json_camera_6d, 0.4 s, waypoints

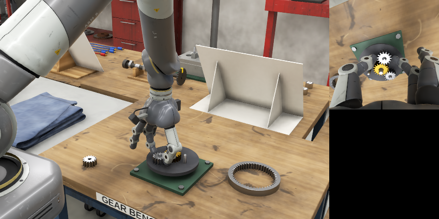R -11 125 1119, -1 91 41, -61 -33 72, 40, tips 0 -32 176, 30 96 176, 0 31 178, -30 95 176. Base. Camera 1500, 1 -91 -42
{"arm": {"position": [-0.011, 0.125, 1.119], "rotation": [-0.792, 0.246, -0.558, -0.610, -0.334, 0.718], "gripper": 0.040, "thumb": [0.000, -0.032, 0.176], "index": [0.030, 0.096, 0.176], "middle": [0.000, 0.031, 0.178], "ring": [-0.030, 0.095, 0.176]}, "base": [0.000, 0.000, 0.000]}

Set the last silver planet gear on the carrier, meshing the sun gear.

{"arm": {"position": [-0.035, 0.084, 1.106], "rotation": [-0.823, 0.231, -0.519, -0.568, -0.347, 0.746], "gripper": 0.057, "thumb": [0.000, -0.041, 0.176], "index": [0.030, 0.119, 0.162], "middle": [0.000, 0.039, 0.178], "ring": [-0.030, 0.119, 0.162]}, "base": [0.000, 0.000, 0.000]}
